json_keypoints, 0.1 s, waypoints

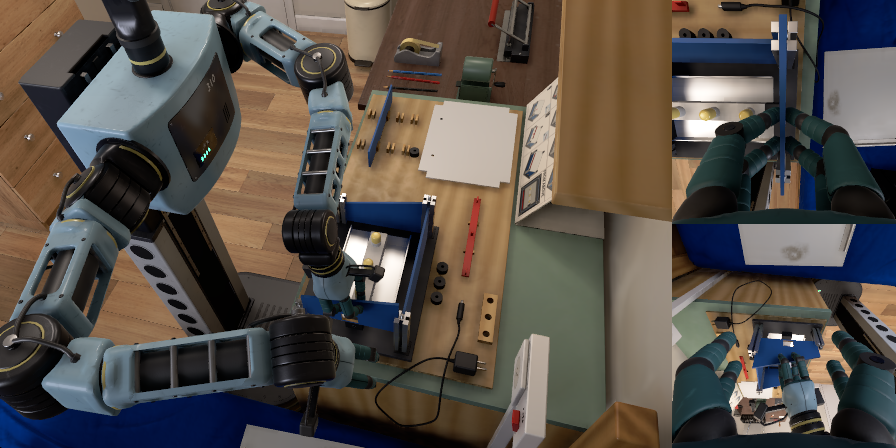R 441 -347 1067, -3 32 -95, -100 -9 0, 100, tips 18 -58 131, 19 58 131, -19 58 131, -19 -58 131. L 418 -189 956, 20 2 -98, 0 -100 -3, 0, tips 19 6 130, 19 -8 131, -19 -8 130, -19 6 130. Base. Camera 588 -615 1793, -23 56 -79, 96 27 -9
{"right": {"points": [444.9, -385.8, 1180.7, 500.9, -341.9, 1067.1, 381.8, -352.7, 1067.1], "thumb": [18.4, -57.8, 131.0], "index": [18.6, 57.9, 130.9], "middle": [-18.6, 57.7, 131.1], "ring": [-18.6, -57.7, 131.2]}, "left": {"points": [393.9, -192.1, 1073.7, 418.4, -199.1, 956.0, 418.4, -179.1, 956.5], "thumb": [18.5, 6.0, 130.3], "index": [18.6, -8.2, 130.9], "middle": [-18.6, -8.2, 130.2], "ring": [-18.6, 5.9, 130.3]}, "base": [0.0, 0.0, 0.000]}

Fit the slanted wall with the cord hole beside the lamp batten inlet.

{"right": {"points": [445.1, -385.6, 1180.3, 500.9, -341.8, 1066.6, 382.1, -352.6, 1066.8], "thumb": [18.9, -58.0, 130.6], "index": [18.6, 57.9, 130.7], "middle": [-18.6, 57.9, 131.0], "ring": [-18.6, -57.9, 131.1]}, "left": {"points": [393.9, -191.7, 1036.4, 417.9, -199.4, 918.6, 417.9, -179.4, 919.0], "thumb": [18.5, -18.1, 116.2], "index": [18.6, 30.7, 100.4], "middle": [-18.6, 28.7, 99.3], "ring": [-18.6, -30.0, 101.3]}, "base": [0.9, -0.3, 0.001]}
